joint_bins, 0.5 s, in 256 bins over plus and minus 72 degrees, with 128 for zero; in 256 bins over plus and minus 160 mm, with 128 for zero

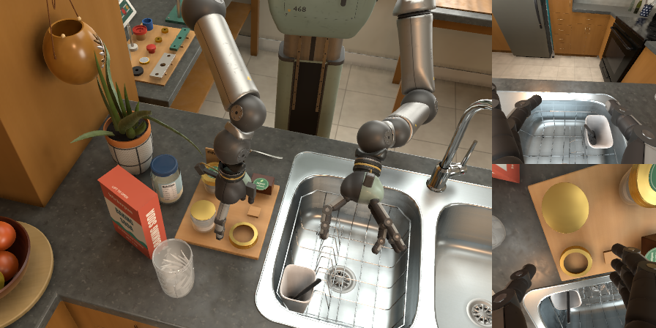R joints 104 9 -130 55 -66 32 -25, 687 -170 95, 1 -2 -100, -95 30 -1, 109, tips 0 -65 145, 23 61 147, 0 61 146, -23 61 147. L joints 35 13 -25 93 -16 -59 127, 782 100 177, 86 -17 -47, -19 -98 0, 93, tips 0 56 145, 23 -102 129, 0 -55 147, -23 -101 130. Torso joints 805. Base. Camera 1390 -50 1062, -67 -8 -74, -13 99 0

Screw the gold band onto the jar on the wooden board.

124 118 124 115 128 135 89 216 128 129 128 128 128 128 128 128 128 128 128 128 128 128 128 128 128 128 128 188 128 128 128 128 128 128 128 128 128 128 128 128 128 128 128 128
